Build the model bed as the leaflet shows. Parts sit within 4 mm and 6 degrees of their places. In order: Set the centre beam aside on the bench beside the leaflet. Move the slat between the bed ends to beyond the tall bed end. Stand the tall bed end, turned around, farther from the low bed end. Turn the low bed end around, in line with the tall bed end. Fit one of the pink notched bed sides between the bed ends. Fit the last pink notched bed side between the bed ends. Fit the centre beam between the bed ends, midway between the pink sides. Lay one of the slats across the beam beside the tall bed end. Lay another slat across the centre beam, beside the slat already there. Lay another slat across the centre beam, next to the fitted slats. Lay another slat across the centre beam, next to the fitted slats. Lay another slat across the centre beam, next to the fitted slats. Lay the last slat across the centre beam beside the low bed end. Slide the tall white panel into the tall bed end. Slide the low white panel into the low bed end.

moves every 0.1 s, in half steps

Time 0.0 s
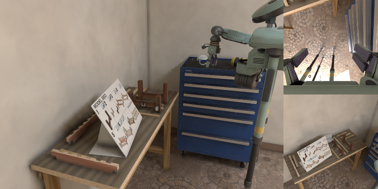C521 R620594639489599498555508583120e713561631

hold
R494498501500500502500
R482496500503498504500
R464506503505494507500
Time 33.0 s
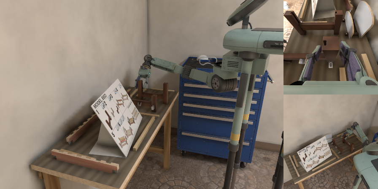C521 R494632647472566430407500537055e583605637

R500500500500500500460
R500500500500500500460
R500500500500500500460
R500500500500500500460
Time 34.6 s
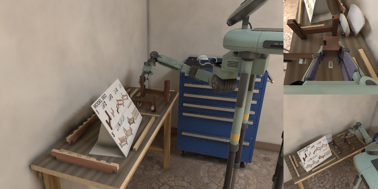C521 R499625648461565435414500551030e597607641

R549482508497538499500
R550486509497540499500
R548488510497540499500
R546490511499538498500
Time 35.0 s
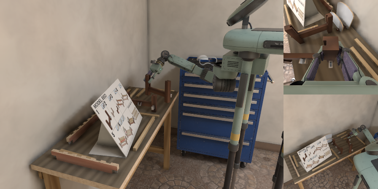C521 R509622650442565451435499576030e619612642

R545490509499538498500
R543492510497538499500
R544492512497538499500e573518482
R542492513497536499500e566514481
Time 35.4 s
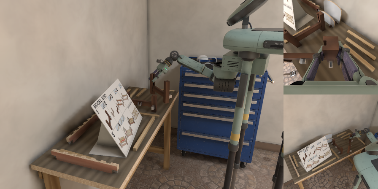C521 R518621653430565469459499591030e636616639

R542490513497536499500e568504480
R542492513497538499500
R538492512497538499500
R538492512497536499500
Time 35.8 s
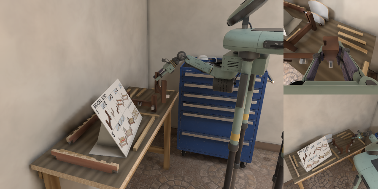C521 R527619655425565490486500599030e650616635

R538494512497538499500
R536494513497538499500
R533494512497538499500
R531494513497538499500
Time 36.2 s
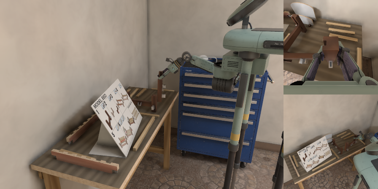C521 R534618658425565511514500599030e660613630

R531496511497538499500
R531496511497538499500
R528496510498538501500
R526498511498540501500e512490493
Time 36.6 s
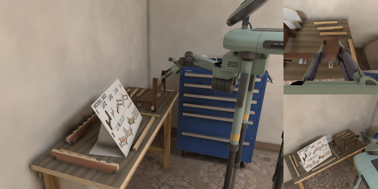C521 R540618660431565531541500591030e666609628

R524500510497538499500
R524500510497540499500
R523500508498538501500
R520500507498538501500
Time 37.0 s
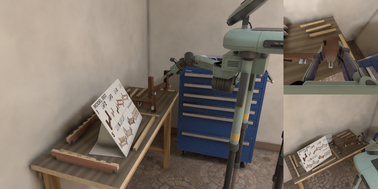C521 R545618662443565550565500576030e666606628

R520502507498538501500
R518502507498540501500
R518502507498540501500
R517502510498538501500
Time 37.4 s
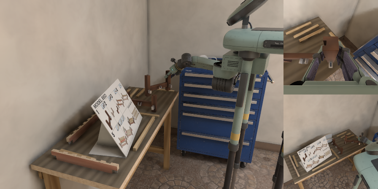C521 R549619664460565564584500554030e662602631

R517502510498538501500
R517500510498538501500
R517500510498540501500
R516502513498540501500
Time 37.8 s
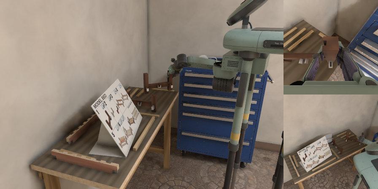C521 R552619666479566572596500528030e654598635

R517502515498538501500e461458516
R518500516498538501500e466428508
R518498516501538502500e467416503
R516502517501538502500e463420500
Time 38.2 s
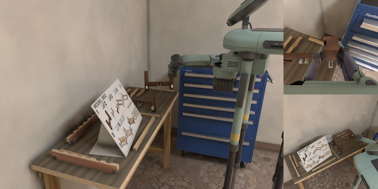C521 R556620670500566575600499500030e646586638

R517506519499538503500e462424497
R517510519499540503500e457432496
R516516517501534502500e460452497
R513524516501530502500e467482503
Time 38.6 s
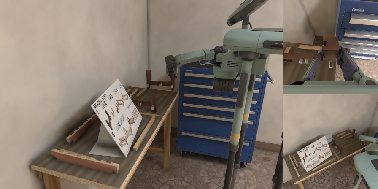C521 R559623674521565573596499473030e637572637

R509532511499520503500e475508506
R504534505499510503500
R503522501501504502500
hold
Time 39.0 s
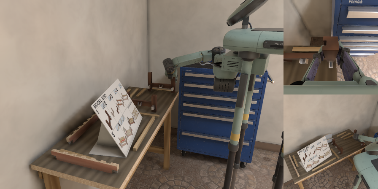C521 R560629675526566571594499466030e633574639

hold
R500498500
hold
R498504501503500503500
R496512500504500505500e496498500
R496516500e495490498
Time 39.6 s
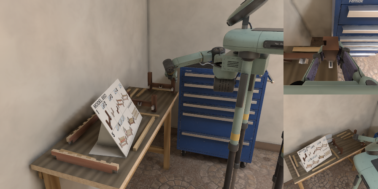C521 R560630675526565571594501465030e633574639

R498516501e494484496
R500512500e494486496
R500506500
hold
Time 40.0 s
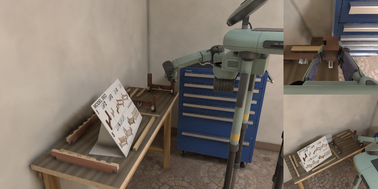C521 R560632675526565572594501466030e632571638

hold
R500500500501500502514
hold
hold
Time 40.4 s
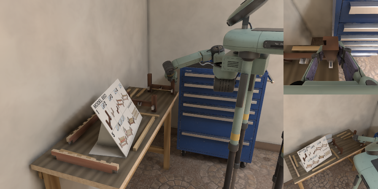C521 R560632675525565572594501466039e632571638

hold
hold
hold
hold
hold
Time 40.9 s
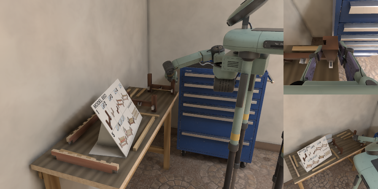C521 R560632675525565572594502466044e632571638

R496488484
R489474470500500500510
R485464459
R484466452497502499500
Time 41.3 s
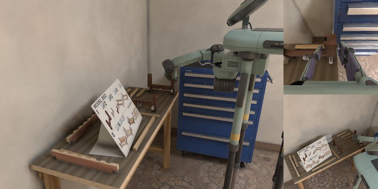C521 R558628670525565572594502466051e630569638

R482476436496502500500
R476488419494500502500
R467496407491500504500e452470494
R460498402488500503500e438468492
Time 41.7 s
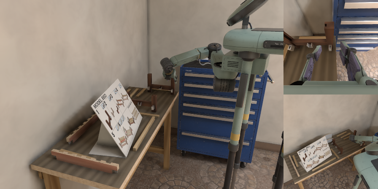C521 R553625654524568569594502466054e623566638

R452496401488500503500
R444494404488500503500
R439490407486500504500e417472483
R437490407486500504500e418466476
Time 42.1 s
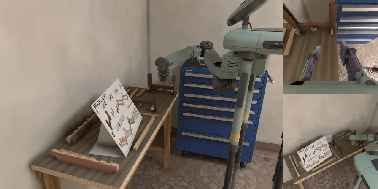C521 R543624636523573564594501466054e607562636

R440492406486500504500
R440496404484500504500
R444494404485500506500
R445490402485500506500
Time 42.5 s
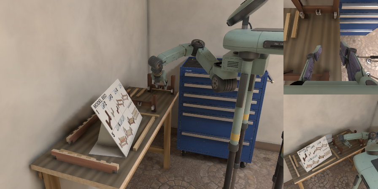C521 R529622614520581555594501466054e591560631

R448484403487500505500
R452478407488502503500
R454474411490502502500e431498464
R458476420493502503500e438500466
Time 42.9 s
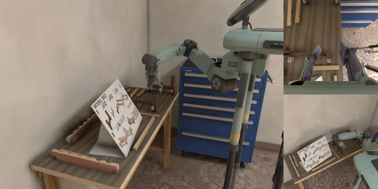C521 R520618597518585549594500465054e576559625

R468488444494502502500
R482500468
R493504488498500501500
hold
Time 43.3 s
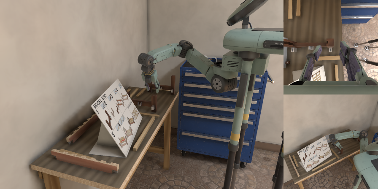C521 R515616586518587546593500464054e569560620

hold
R501520513498500501500
R503540523
R507550527
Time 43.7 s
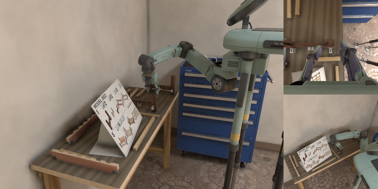C521 R515619588518587546593500464054e570562622

R508550525498498501500
R508548525
R508546525
R509542522
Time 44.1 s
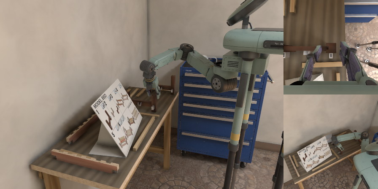C521 R517630593517588545593500464054e573566626

R509536520e512506508
R505520511e507496501
hold
hold
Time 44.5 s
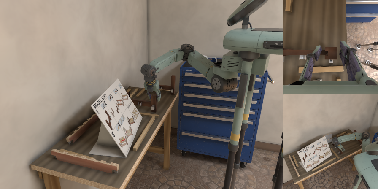C521 R518635596517588545593500464054e574567627

R500500500500500500460
R500500500500500500460
R500500500500500500460
R500500500500500500460
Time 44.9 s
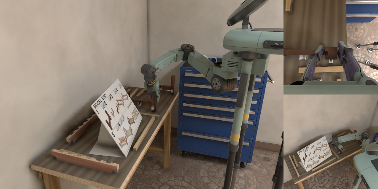C521 R518635596517588545593500464039e574567627

R500500500500500500461
hold
hold
hold
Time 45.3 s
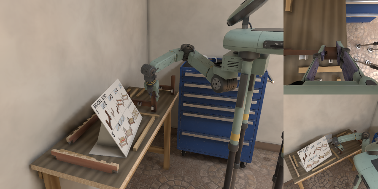C521 R518635596517588545593500464030e574567627

hold
hold
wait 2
R498500501
hold
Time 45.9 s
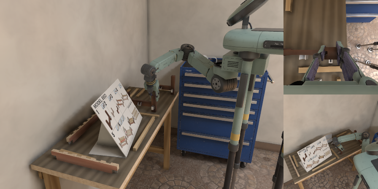C521 R518635596517588545593500464029e574567627

hold
hold
R500482500501498502500
R505464502501494502500
R514452507501484502500
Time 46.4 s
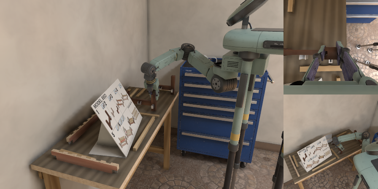C521 R518632596516588545594500466029e576565627

R524452510500474500500
R530454514500466500500
R532456515503464501500
R534458514503462501500
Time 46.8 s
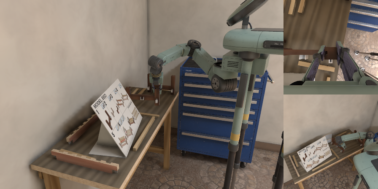C521 R523622599506588548599500489029e587560630

R533458512500462500500
R531458513500464500500
R531458513500464500500
R530456509501462502500e568510517
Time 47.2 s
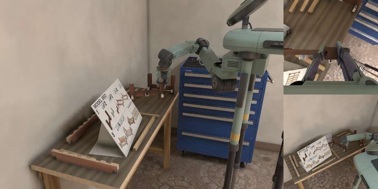C521 R530614601492588547599500516029e602558633

R526454504501462502500e561516515
R520456496501462502500
R515458489500462500500
R507464482500462500500
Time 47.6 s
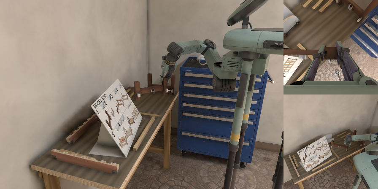C521 R535605601479588543590500544029e613561636

R501470478500462500500
R496476476501464502500
R495478474501462502500
R494480475498462501500e509518507
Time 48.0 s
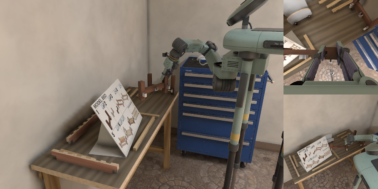C521 R535600596469587538577499564029e615565637

R495482478498462501500e524504501
R498482479498462501500e527506502
R498482481501464502500e516516506
R498482481498464501500
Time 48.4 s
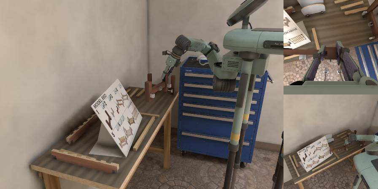C521 R534596591460588527553499585029e619567638

R499480483498466501500
R505474485498474501500
R507474491498484501500
R505482496
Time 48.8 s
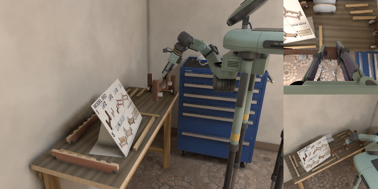C521 R535591588455588518536499593029e619570639

hold
hold
hold
hold
B507496500
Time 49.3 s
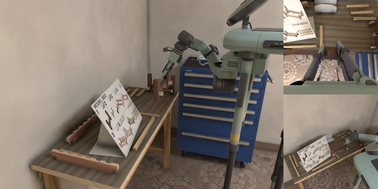C521 R535590588455588518535499594029e619570639

B518489500
B531480500
R498502505 B540473500
B548468500
